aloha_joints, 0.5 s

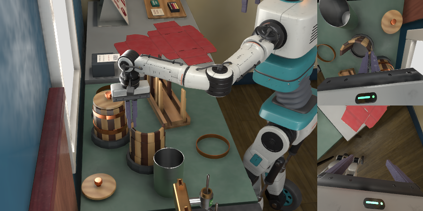R joints -17 130 24 114 -54 77 -146, 381 -318 321, 0 0 -100, 0 -100 0, 128. L joints 110 96 -107 80 88 -92 126, 325 649 186, 0 0 -100, 63 78 0, 7. Torso joints 378. Base. Camera -516 1555 1130, 51 -64 -57, -78 -62 0
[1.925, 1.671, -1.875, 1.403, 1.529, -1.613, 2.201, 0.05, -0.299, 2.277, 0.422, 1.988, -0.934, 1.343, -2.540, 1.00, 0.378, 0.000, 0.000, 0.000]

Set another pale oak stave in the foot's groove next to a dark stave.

[1.885, 1.672, -1.908, 1.405, 1.543, -1.541, 2.208, 0.00, -0.299, 2.277, 0.422, 1.988, -0.934, 1.344, -2.540, 1.00, 0.378, 0.000, 0.000, 0.000]
